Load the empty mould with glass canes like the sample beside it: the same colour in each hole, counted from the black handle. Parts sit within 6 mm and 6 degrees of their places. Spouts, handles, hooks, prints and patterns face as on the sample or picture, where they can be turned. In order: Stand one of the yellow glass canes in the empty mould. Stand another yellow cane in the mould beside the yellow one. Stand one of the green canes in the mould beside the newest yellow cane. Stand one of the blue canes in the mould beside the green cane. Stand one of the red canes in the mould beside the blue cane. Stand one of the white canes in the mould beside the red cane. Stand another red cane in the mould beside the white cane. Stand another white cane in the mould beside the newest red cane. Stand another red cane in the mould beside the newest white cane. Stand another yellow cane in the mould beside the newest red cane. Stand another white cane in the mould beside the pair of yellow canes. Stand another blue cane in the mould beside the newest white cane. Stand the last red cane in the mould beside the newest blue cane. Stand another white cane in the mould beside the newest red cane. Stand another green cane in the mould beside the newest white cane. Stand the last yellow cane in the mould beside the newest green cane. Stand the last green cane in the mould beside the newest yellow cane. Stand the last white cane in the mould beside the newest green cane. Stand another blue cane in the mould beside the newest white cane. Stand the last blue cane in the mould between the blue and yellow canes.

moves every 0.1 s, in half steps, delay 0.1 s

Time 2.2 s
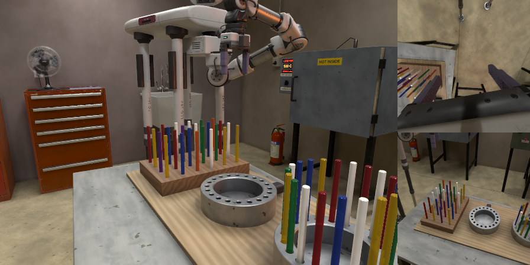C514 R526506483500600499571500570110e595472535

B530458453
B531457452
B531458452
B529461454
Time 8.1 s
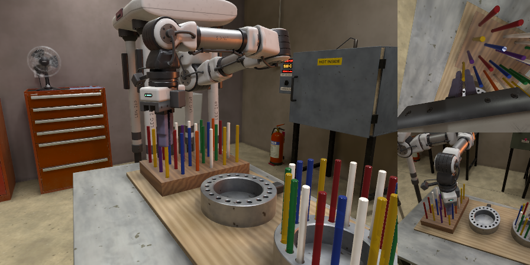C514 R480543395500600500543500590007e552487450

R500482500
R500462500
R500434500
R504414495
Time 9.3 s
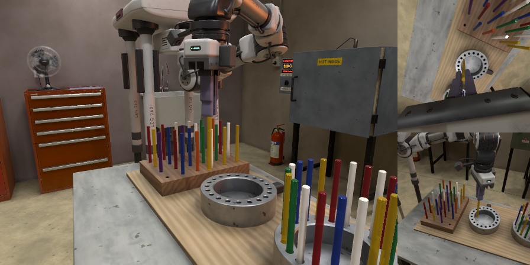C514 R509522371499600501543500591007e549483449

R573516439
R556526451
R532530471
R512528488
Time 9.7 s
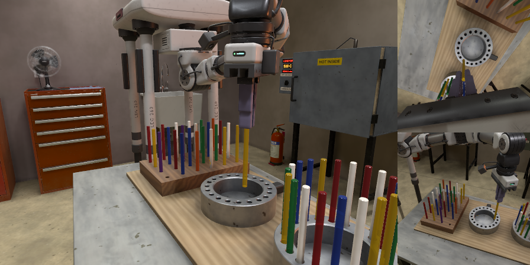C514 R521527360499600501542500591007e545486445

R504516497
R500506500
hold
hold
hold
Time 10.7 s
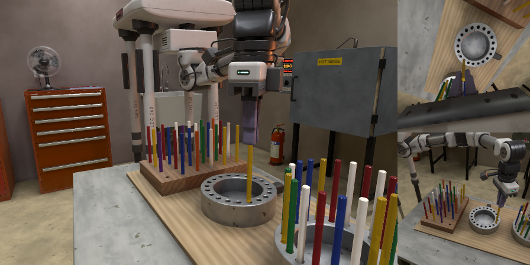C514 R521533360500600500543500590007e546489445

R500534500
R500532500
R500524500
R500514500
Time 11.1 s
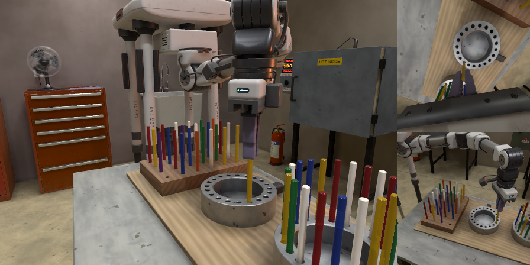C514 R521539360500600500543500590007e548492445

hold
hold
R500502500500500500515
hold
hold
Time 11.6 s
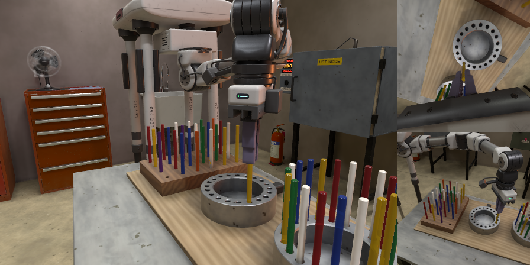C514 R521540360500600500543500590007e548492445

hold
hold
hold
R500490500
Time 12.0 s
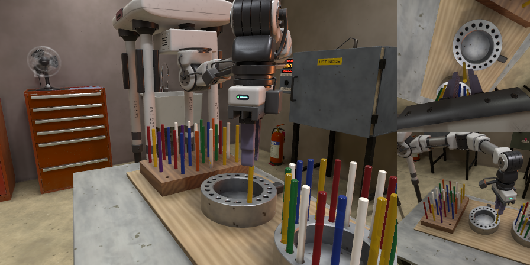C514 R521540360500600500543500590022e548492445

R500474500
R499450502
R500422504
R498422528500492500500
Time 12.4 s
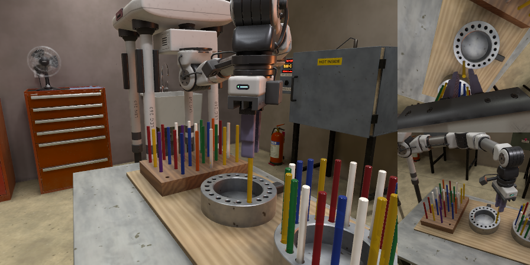C514 R521533360500600500543500591022e546488445

R492452569500480500500
R490484597500470500500
R488502609500468500500
R485512610500468500500
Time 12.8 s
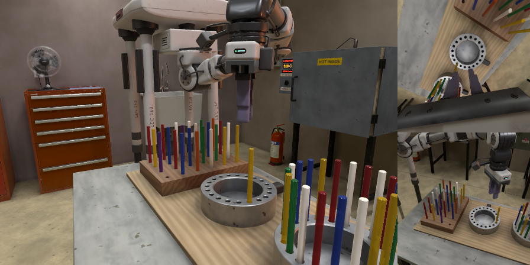C514 R519524375500600499528501596022e558482458

R485514610502466501500
R485514610502466501500
R487514611502466501500
R488520600502468501500
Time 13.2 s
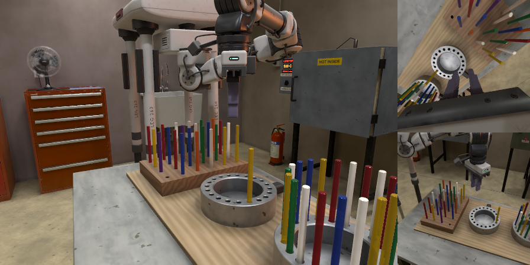C514 R516527399501600499504501600022e569480474

R489528583502468501500
R491532556502474501500
R496532527
R498524510
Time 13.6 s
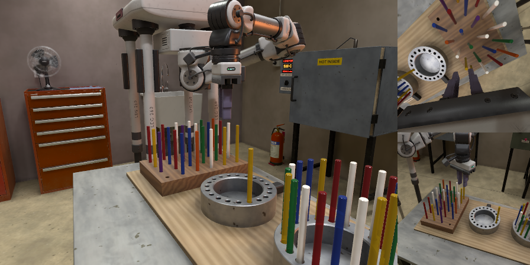C514 R515532414501600499483501599022e573480483

hold
R500502500
hold
hold
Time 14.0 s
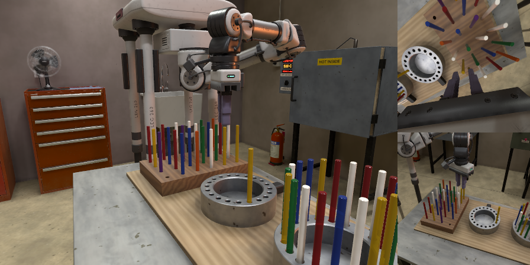C514 R515535414501600499483501599022e574481483

hold
R501516498
R501534498
R501540498
R500534500
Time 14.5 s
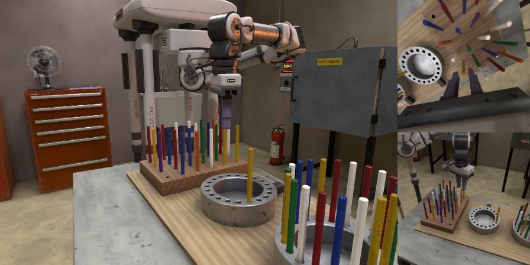C514 R515539414501600500483501599022e574483482

R500518500
R500506500
hold
R500500500500498500478
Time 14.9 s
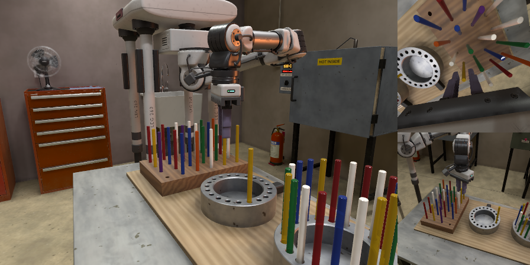C514 R515543414501600500483501599022e574484482

hold
hold
hold
hold
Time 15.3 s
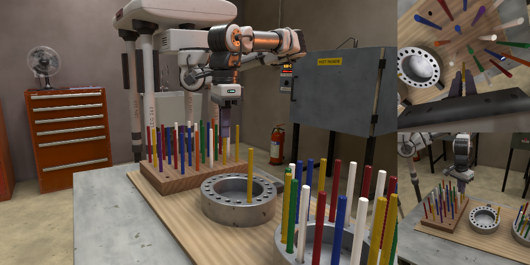C514 R515543414501600500483501598008e574484482

hold
R500490500
R500474500
R500448500
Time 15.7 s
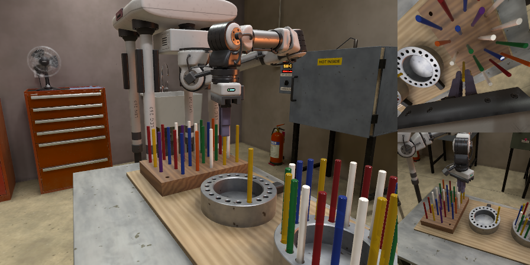C514 R515540414501600500483501598007e574483482

R501420498
R505416480
R512432446
R519460414
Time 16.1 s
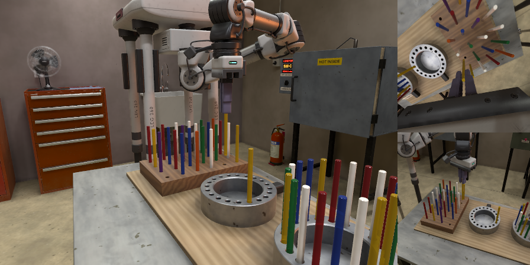C514 R516524409500600500483500598007e571477480

R522488398
R523504391
R523506389
R523508389
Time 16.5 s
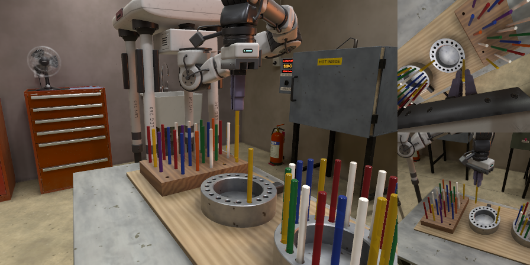C514 R521523386500600500482500598007e562478465

R523508389
R521514399
R520524416
R514530442
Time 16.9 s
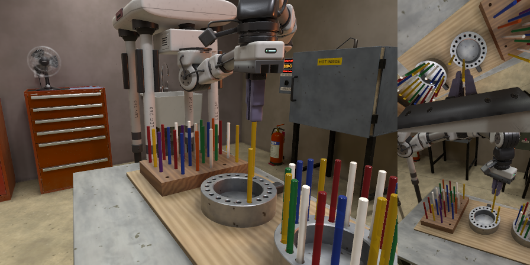C514 R525525366500600501482499598007e550483450

R507530470497502501500
R502524490
R501512498498500499500
R500504500
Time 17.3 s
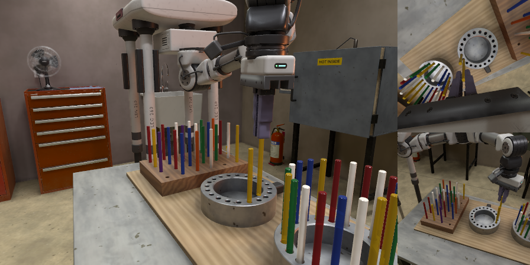C514 R526530362500600499483501599007e549485448

hold
hold
hold
R500504500
R500510500
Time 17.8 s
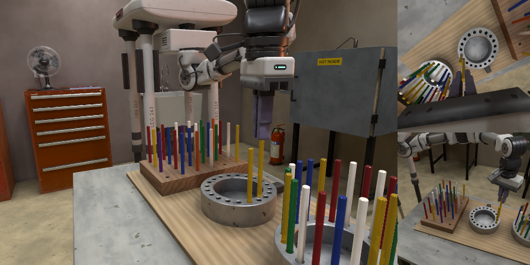C514 R526530362500600499483501599007e549486448

R500516500
R500522500
R500528500
R500534500
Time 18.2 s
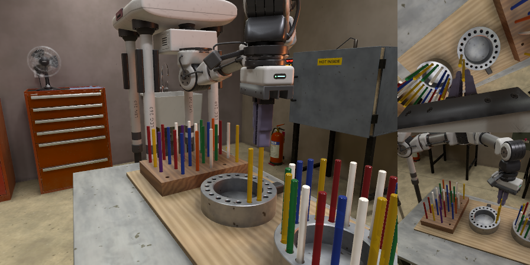C514 R526535362500600499483501599007e550488448

R499532502
R500524500
R500514500
hold
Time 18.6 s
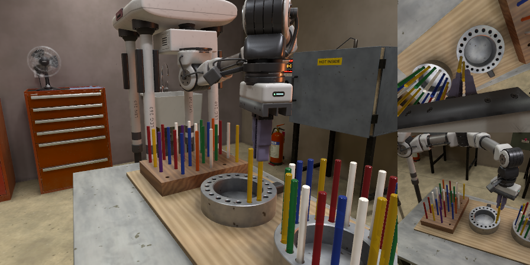C514 R526540362500600499483501599007e551490448

hold
R500500500500500500515
hold
hold
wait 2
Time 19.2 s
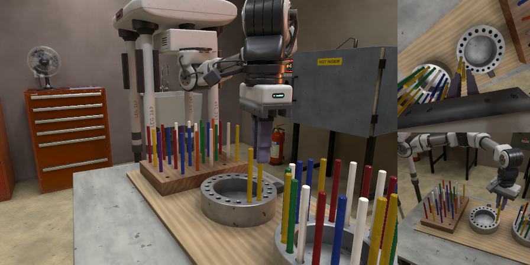C514 R526540362500600499483501599022e551490449

hold
R500498500
R500486500
R500466500
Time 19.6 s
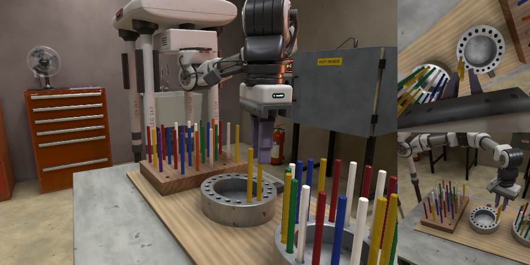C514 R526540362500600499483501599022e551490449

R499438502
R498420510
R489434541500496500500
R480462575502492501500
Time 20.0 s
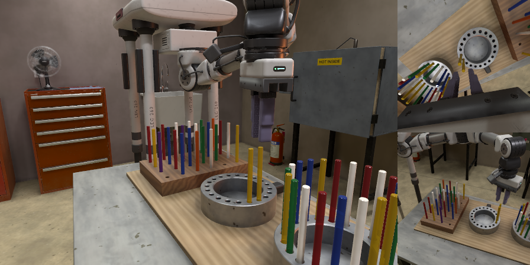C514 R525526364500600499483501598022e551483451

R477488595502488501500
R474504603500486500500
R472512606500484500500
R473512604502482501500e543482569
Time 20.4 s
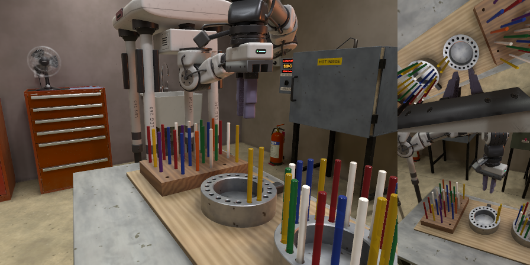C514 R520524384501600498474502597022e563479465

R473512604502482501500
R473512604502482501500
R473512604502484501500e532506555
R473514600502484501500e533524547
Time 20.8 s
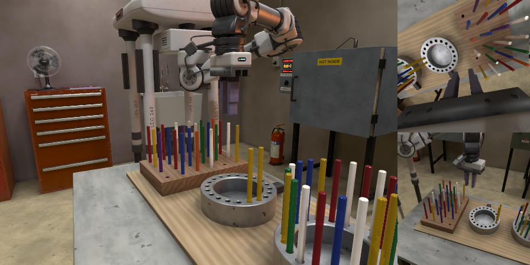C514 R515527406501600499462502592022e570476479

R476522584502486501500e527524537
R483530565502490501500e519514531
R489532537
R495528515
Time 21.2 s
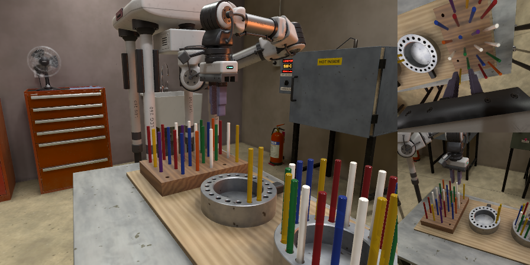C514 R510532422501600499454502589022e574480485

R498516504
R500506500
hold
hold
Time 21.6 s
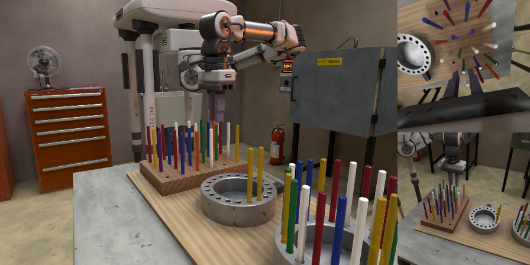C514 R510535423501600499454501589022e575481485

hold
R500516500
R500532500
R500538500
R500534500
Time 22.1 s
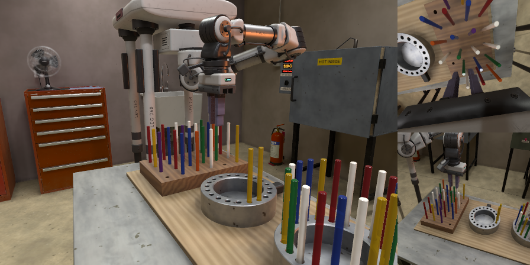C514 R510539423501600499454501589022e575483485

R500520500
R500506500
hold
R500500500500500500478
hold
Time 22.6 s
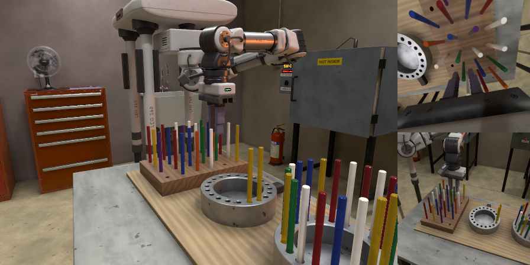C514 R510543423501600499454501589022e576484485

hold
hold
hold
hold
R500498500
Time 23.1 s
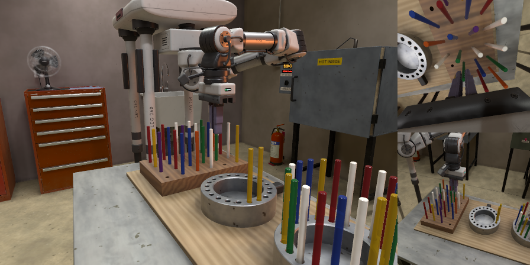C514 R510543423501600499454501589007e576484485

R500484500
R500466500
R500438500
R503418495
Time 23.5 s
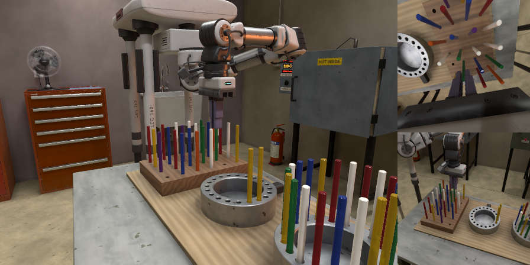C514 R510535423501600499454501589007e575481485

R510420469
R519440441
R529470416
R535494404
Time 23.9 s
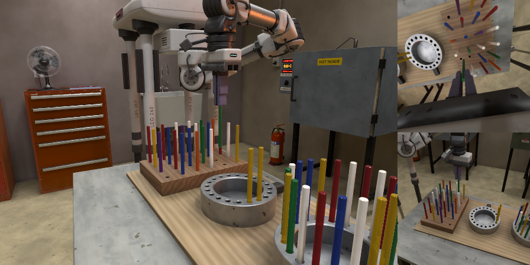C514 R514522412500600500454500589007e571476480

R534504399
R535506397
R535506397
R535508397
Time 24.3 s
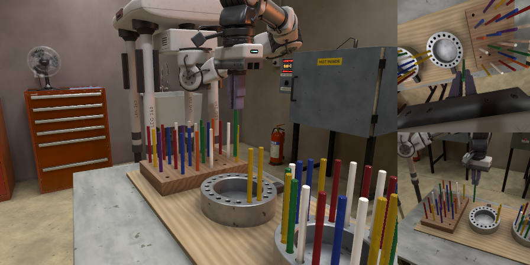C514 R521523390500600500454500589007e564479467

R535508397
R534508401
R530518417
R523528438
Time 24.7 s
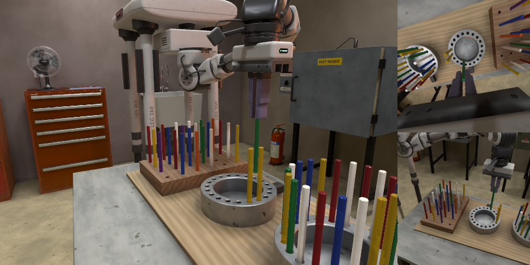C514 R528525370500600500454500589007e555482454

R513530462
R505528485
R502516496
hold
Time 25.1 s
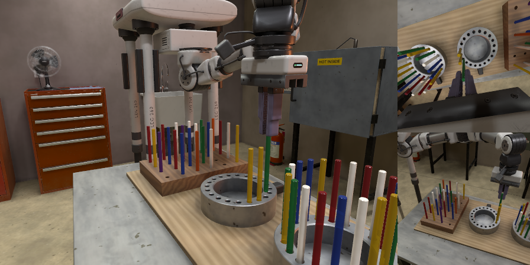C514 R530530365501600500454500589007e552485451

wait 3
R498506499
R498512499
R499516497
R500520500
